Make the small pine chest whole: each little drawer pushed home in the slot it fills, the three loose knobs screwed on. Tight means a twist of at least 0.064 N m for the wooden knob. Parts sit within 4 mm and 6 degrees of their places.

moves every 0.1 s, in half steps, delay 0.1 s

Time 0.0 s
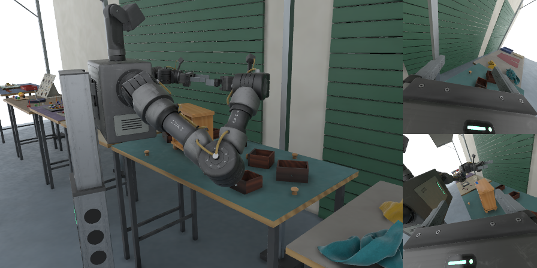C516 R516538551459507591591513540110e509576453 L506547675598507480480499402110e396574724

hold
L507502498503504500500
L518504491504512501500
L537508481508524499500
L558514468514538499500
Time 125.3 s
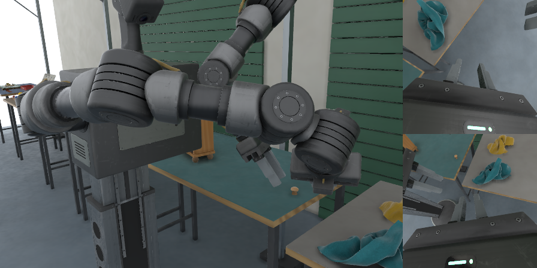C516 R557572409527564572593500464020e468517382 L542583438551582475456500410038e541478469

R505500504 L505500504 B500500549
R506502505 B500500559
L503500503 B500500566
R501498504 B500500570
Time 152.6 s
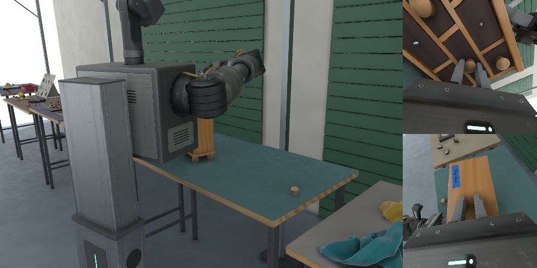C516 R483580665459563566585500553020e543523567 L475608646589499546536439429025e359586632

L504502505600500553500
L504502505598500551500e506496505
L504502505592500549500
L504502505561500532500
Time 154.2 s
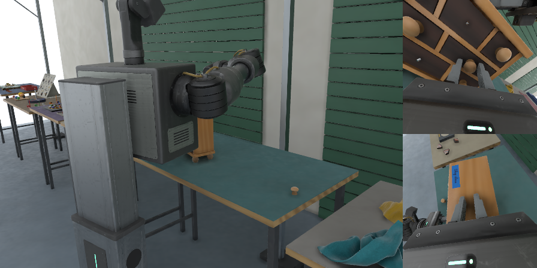C516 R483580665459563566585500553020e543523566 L475608646589500546540449424035e359586632

L501502502402500449500
L501502502402500449500
L500502503402500449500e499500498
L500502503402500449500
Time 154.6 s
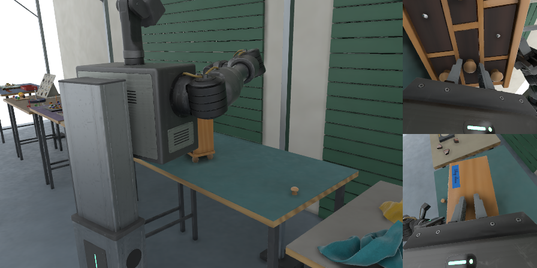C516 R483580665459563566585500553020e543523566 L475608646589500546512403478035e358587632

L501502502402500449500
L501502502403500450500
L501500502402500449500e497500500
L500500503400500447500
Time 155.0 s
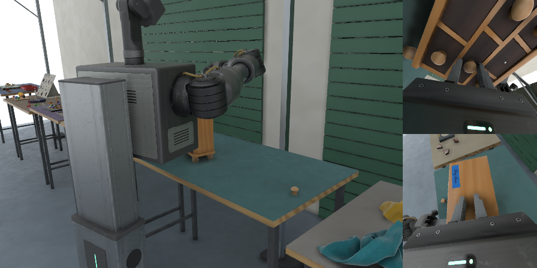C516 R483580665459563566585500553020e543523566 L475608646589500546477413544035e358587631

L501502502402500449500
L501502502402500449500
L500502503400500450500e497498500
L500502503402502449500
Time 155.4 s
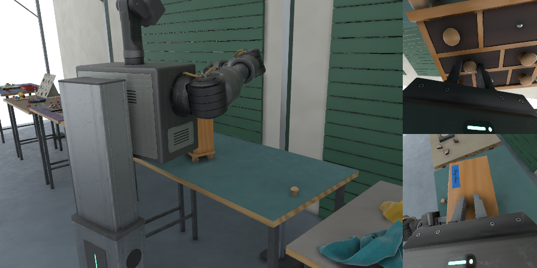C516 R483580665459563566585500553020e543523566 L475608646588500547455474585035e357588630

L500502503402500449500
L501502502399500448500
L501500502399500448500e499502498
L500502503402500449500
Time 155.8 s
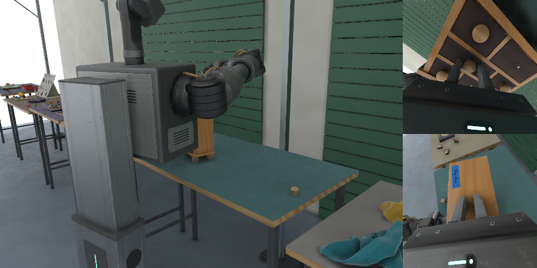C516 R483580665459563566585500553020e543523566 L475608646589500546460549577035e357588629

L501502502410500453465
L501502502450500473500
L501502502499500498500
L500502503549500526500e504494505
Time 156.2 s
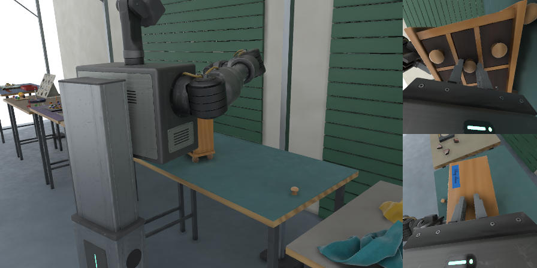C516 R483580665459563566585500553020e543523566 L475608646589500546481592536027e356589629

L500502503580500543500
L502502503596500551500
L502502503598500551500
L502500503598500551500e503494508
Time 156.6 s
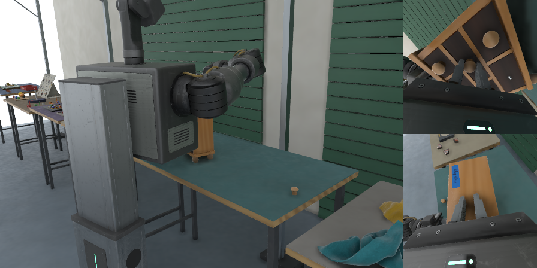C516 R483580665459563566585500553020e543523567 L475608646589500546462559572025e357588629

L502500503598502551500
L502502503600502553500
L502502503598502551500
L504502502598502551500e505494506
